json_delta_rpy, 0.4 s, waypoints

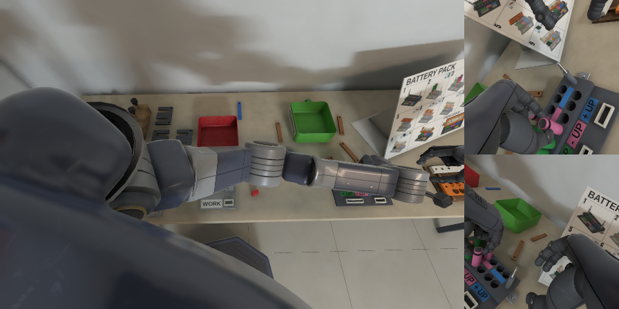R 614 -304 992, -8 33 -94, 55 80 23, 40, tips 15 19 125, 24 74 126, 6 74 125, -10 40 66, -21 39 60. L 535 -185 918, 0 2 -100, -100 -8 0, 6, tips 16 -33 124, 16 -62 125, 7 -45 63, -10 -43 56, -22 -42 51. Base. Head 34 60. Camera 90 34 1527, 41 27 -87, 55 -83 0

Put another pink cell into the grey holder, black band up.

{"right": {"position": {"x": 0.2, "y": 0.2, "z": 0.0}, "rotation": {"roll": -0.1, "pitch": 0.0, "yaw": 0.0}, "thumb": {"thumb_x": 0.1, "thumb_y": -0.2, "thumb_z": 0.0}, "index": {"index_x": 0.1, "index_y": -0.6, "index_z": 0.0}, "middle": {"middle_x": 0.0, "middle_y": 0.2, "middle_z": 0.0}, "ring": {"ring_x": 0.0, "ring_y": 0.0, "ring_z": 0.1}, "little": {"little_x": 0.8, "little_y": -0.2, "little_z": -0.4}}, "left": {"position": {"x": 0.1, "y": 0.5, "z": 33.6}, "grip": 0.10, "thumb": {"thumb_x": 0.1, "thumb_y": 2.6, "thumb_z": -0.2}, "index": {"index_x": 0.1, "index_y": -2.6, "index_z": -0.2}, "middle": {"middle_x": 0.0, "middle_y": 0.5, "middle_z": 1.0}, "ring": {"ring_x": -0.1, "ring_y": -0.2, "ring_z": -0.1}, "little": {"little_x": 0.4, "little_y": 0.0, "little_z": -0.1}}, "base": {"forward": -0.1, "left": 0.1, "turn_left": 0.0}, "head": {"pan": 0.1, "tilt": 0.0}}
